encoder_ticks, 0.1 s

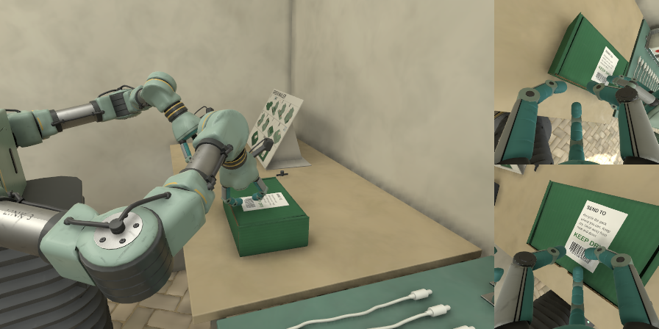R joints 80 49 -64 98 -119 87 -45, 601 -198 112, 40 44 -81, -26 -79 -56, 34, tips 0 -27 146, 18 13 146, -21 15 147. L joints 96 18 -78 98 -132 89 13, 568 -57 160, 43 -39 -81, 59 -56 58, 36, tips 0 26 147, 22 -13 147, -22 -13 146. Torso joints 223. Base. Camera 295 -828 441, 41 84 -34, 89 -45 -3
2959,2600,1321,3162,689,3033,1532,34,0,-27,146,18,13,146,-21,15,147,3136,2249,1162,3168,548,3066,2191,36,0,26,147,22,-13,147,-22,-13,146,223,0,0,2048

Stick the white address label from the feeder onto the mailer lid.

3002,2624,1326,3147,720,3075,1490,42,0,-29,147,22,16,146,-25,16,147,3145,2270,1168,3175,564,3072,2176,37,0,26,147,23,-13,147,-22,-13,146,223,0,0,2048
